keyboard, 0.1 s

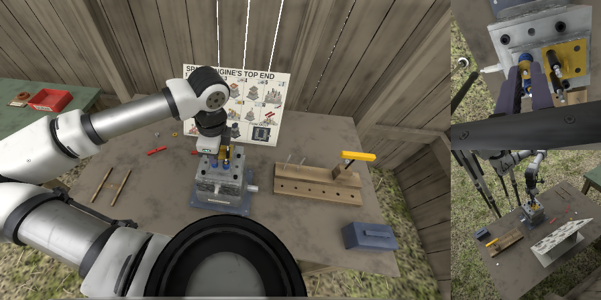R -32 453 306, 0 100 0, 16 0 99, 12. Base. Head 0 54. Camera 696, 0 81 59, 100 0 0

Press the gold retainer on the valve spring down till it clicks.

> r4
